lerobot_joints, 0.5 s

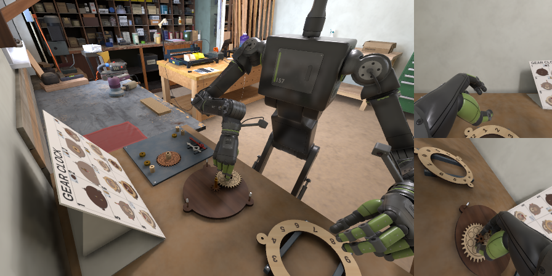R joints 42 24 -59 110 26 -79 38, 463 -14 893, 1 1 -100, 89 45 2, 10, tips 15 29 124, 15 63 125, 7 44 63, -10 42 57, -22 41 51. L joints 7 39 5 105 63 -30 15, 564 308 1022, 60 -55 -58, -78 -24 -57, 45, tips 15 -17 124, 24 -77 125, 7 -77 125, -10 -40 66, -21 -39 60. Torso joints 460. Base. Camera 886 252 1362, -63 -55 -54, -67 75 2
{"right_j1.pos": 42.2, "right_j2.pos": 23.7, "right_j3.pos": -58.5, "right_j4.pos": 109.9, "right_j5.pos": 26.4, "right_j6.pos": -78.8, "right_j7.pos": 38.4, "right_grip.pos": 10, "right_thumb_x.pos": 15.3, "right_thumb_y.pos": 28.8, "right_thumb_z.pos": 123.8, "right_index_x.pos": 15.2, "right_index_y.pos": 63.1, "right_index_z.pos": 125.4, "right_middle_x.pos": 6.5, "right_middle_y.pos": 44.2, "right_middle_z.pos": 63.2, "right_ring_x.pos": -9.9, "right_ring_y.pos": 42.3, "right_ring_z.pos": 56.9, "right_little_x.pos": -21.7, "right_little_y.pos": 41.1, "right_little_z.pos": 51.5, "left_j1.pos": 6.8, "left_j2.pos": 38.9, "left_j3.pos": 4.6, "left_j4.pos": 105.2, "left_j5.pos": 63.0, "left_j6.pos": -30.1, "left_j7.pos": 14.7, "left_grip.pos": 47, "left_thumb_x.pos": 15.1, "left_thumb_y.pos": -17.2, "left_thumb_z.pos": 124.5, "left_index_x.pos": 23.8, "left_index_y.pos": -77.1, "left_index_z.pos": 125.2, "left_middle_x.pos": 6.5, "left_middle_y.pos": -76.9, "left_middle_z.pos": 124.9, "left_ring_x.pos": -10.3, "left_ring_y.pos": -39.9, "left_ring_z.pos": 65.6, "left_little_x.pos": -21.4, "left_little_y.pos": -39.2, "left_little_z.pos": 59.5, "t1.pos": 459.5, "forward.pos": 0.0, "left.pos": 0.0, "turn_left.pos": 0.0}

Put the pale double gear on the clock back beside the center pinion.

{"right_j1.pos": 41.4, "right_j2.pos": 23.7, "right_j3.pos": -58.9, "right_j4.pos": 109.3, "right_j5.pos": 25.7, "right_j6.pos": -77.6, "right_j7.pos": 38.3, "right_grip.pos": 0, "right_thumb_x.pos": 14.3, "right_thumb_y.pos": 33.8, "right_thumb_z.pos": 122.8, "right_index_x.pos": 15.9, "right_index_y.pos": 56.9, "right_index_z.pos": 123.9, "right_middle_x.pos": 6.5, "right_middle_y.pos": 44.3, "right_middle_z.pos": 63.3, "right_ring_x.pos": -10.0, "right_ring_y.pos": 42.6, "right_ring_z.pos": 56.9, "right_little_x.pos": -21.3, "right_little_y.pos": 41.1, "right_little_z.pos": 51.4, "left_j1.pos": 6.8, "left_j2.pos": 38.9, "left_j3.pos": 4.6, "left_j4.pos": 105.2, "left_j5.pos": 63.0, "left_j6.pos": -30.1, "left_j7.pos": 14.7, "left_grip.pos": 46, "left_thumb_x.pos": 15.1, "left_thumb_y.pos": -17.6, "left_thumb_z.pos": 124.0, "left_index_x.pos": 23.8, "left_index_y.pos": -76.6, "left_index_z.pos": 125.3, "left_middle_x.pos": 6.5, "left_middle_y.pos": -77.0, "left_middle_z.pos": 124.9, "left_ring_x.pos": -10.4, "left_ring_y.pos": -40.0, "left_ring_z.pos": 65.8, "left_little_x.pos": -21.7, "left_little_y.pos": -38.8, "left_little_z.pos": 60.3, "t1.pos": 459.5, "forward.pos": 0.0, "left.pos": 0.0, "turn_left.pos": 0.0}
